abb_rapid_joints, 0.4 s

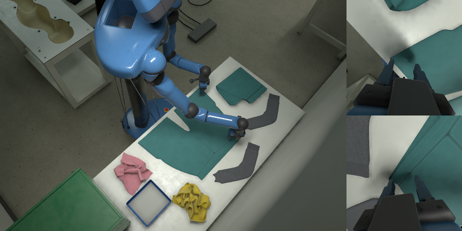R joints 6 33 65 0 -98 73, 624 -271 874, 0 -1 -100, -98 -20 0, 55. L joints -29 -4 117 0 -113 40, 357 63 874, 0 0 -100, 20 -98 0, 55. Torso joints 709. Base. Camera 292 -973 2513, -5 43 -90, 98 19 3
T_ROB_R: MoveAbsJ [5.7,32.9,65.3,-0.3,-98.3,73.0], vmax, fine, tool0;
T_ROB_R: g_MoveTo 55.0;
T_ROB_L: MoveAbsJ [-28.9,-4.4,117.1,0.0,-112.7,40.2], vmax, fine, tool0;
T_ROB_L: g_MoveTo 55.0;
Set_torso [708.8];
Set_base [0.0,0.0,0.0];

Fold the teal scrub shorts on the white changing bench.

T_ROB_R: MoveAbsJ [6.0,32.8,60.0,0.4,-92.7,72.2], vmax, fine, tool0;
T_ROB_L: MoveAbsJ [-29.4,-5.2,112.3,0.0,-107.1,40.7], vmax, fine, tool0;
